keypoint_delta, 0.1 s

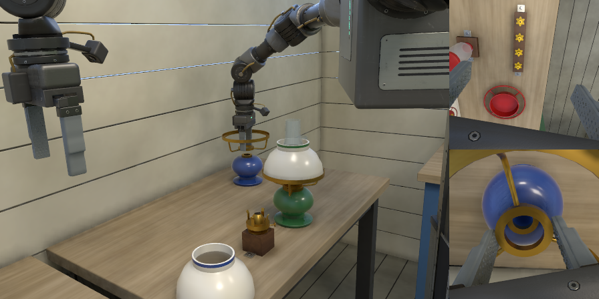R 63 375 1445, 0 100 -1, -36 -1 -93, 60. L -228 135 507, 0 100 0, 69 0 -73, 110. Base. Camera 1279, -1 26 97, 100 5 0

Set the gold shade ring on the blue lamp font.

R501512502497500492504501511 L500500500 B500500500
